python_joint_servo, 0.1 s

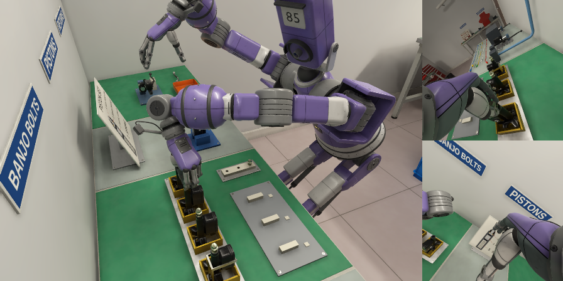R joints 155 27 -70 73 -102 104 -136, 586 -121 1182, 0 0 -100, 100 0 0, 96, tips 15 -12 123, 21 106 124, 4 106 125, -13 107 122. L joints 146 8 -120 49 99 -113 136, 626 172 934, 0 0 -100, 28 -96 0, 7, tips 15 -36 125, 24 -59 126, 6 -58 126, -10 -40 66. Torso joints 275. Base. Camera 733 726 1491, -26 -76 -59, -94 35 -4
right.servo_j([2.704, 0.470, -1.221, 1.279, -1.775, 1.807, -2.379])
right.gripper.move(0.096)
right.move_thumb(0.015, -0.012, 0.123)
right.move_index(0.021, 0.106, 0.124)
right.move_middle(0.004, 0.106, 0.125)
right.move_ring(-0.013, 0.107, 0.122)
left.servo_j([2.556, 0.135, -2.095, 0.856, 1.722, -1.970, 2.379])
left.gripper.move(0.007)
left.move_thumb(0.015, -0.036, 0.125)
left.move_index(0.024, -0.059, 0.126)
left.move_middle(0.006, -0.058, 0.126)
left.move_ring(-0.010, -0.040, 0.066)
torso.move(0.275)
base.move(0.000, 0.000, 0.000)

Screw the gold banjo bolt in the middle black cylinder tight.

left.servo_j([2.648, 0.257, -2.104, 1.187, 1.625, -1.791, 2.205])
left.gripper.move(0.000)
left.move_thumb(0.016, -0.047, 0.121)
left.move_index(0.023, -0.051, 0.124)
left.move_middle(0.006, -0.053, 0.123)
left.move_ring(-0.010, -0.040, 0.063)
